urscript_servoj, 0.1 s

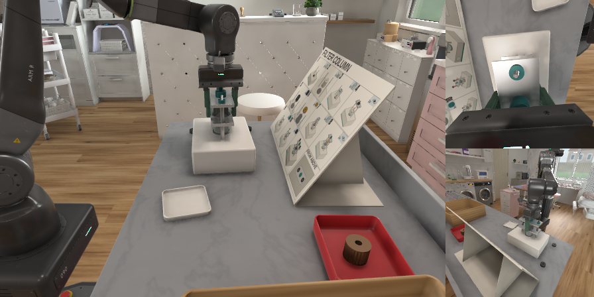R joints -34 30 73 0 77 -61, 521 232 130, 0 0 -100, -100 -9 0, 58. Torso joints 360. Base. Camera 547 -519 413, -3 88 -47, 100 2 -2
servoj([-0.5924, 0.5270, 1.2815, -0.0013, 1.3364, -1.0683])
rq_move(121)
set_torso([0.360])
set_base([0.000, 0.000, 0.0000])

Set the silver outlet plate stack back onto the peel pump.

servoj([-0.5929, 0.5276, 1.2827, -0.0017, 1.3359, -1.0677])
rq_move(89)
set_base([0.000, 0.000, -0.0002])
